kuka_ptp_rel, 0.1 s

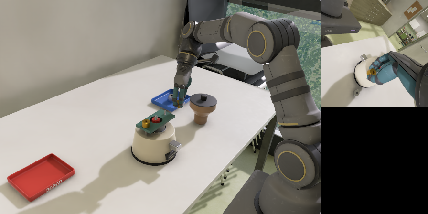R joints 20 30 -7 80 32 96 -133, 444 -96 892, 0 0 -100, -21 98 0, 15, tips 12 26 104, 20 51 105, 6 55 105. Torso joints 421. Base. Camera 27 594 1334, 50 -71 -50, -79 -61 6

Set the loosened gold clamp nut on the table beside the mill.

PTP_REL {A1 0.56, A2 -2.68, A3 -1.21, A4 6.61, A5 3.57, A6 -7.59, A7 4.29}
GRIP(0.2)
SET_middle({middle_x -0.1, middle_y -1.1, middle_z -1.0})
